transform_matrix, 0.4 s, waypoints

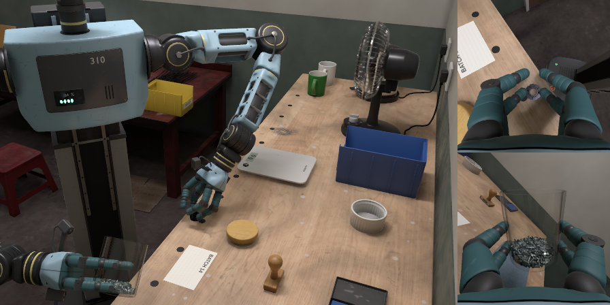R 580 -26 945, 50 86 1, 62 -37 70, 71, tips 19 -43 130, 19 43 131, -19 44 131, -19 -43 131. L 295 205 831, 14 -65 -75, -98 -21 0, 13, tips 18 16 130, 19 -14 130, -19 -18 131, -19 18 131. Camera 1196 -66 1527, -81 33 -49, 38 93 1
right matrix: -0.607 0.616 0.502 0.580 0.342 -0.368 0.865 -0.026 0.717 0.696 0.013 0.945; gripper: 0.071; thumb: 0.019 -0.043 0.130; index: 0.019 0.043 0.131; middle: -0.019 0.044 0.131; ring: -0.019 -0.043 0.131
left matrix: 0.155 -0.977 0.144 0.295 -0.730 -0.211 -0.650 0.205 0.666 -0.005 -0.746 0.831; gripper: 0.013; thumb: 0.018 0.016 0.130; index: 0.019 -0.014 0.130; middle: -0.019 -0.018 0.131; ring: -0.019 0.018 0.131

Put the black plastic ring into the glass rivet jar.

right matrix: -0.607 0.616 0.502 0.580 0.342 -0.368 0.865 -0.026 0.718 0.696 0.013 0.946; gripper: 0.056; thumb: 0.019 -0.001 0.118; index: 0.019 -0.016 0.106; middle: -0.019 -0.015 0.106; ring: -0.019 0.015 0.106
left matrix: 0.154 -0.977 0.145 0.295 -0.730 -0.211 -0.650 0.205 0.666 -0.005 -0.746 0.831; gripper: 0.009; thumb: 0.018 0.013 0.129; index: 0.019 -0.011 0.129; middle: -0.019 -0.012 0.128; ring: -0.019 0.012 0.129
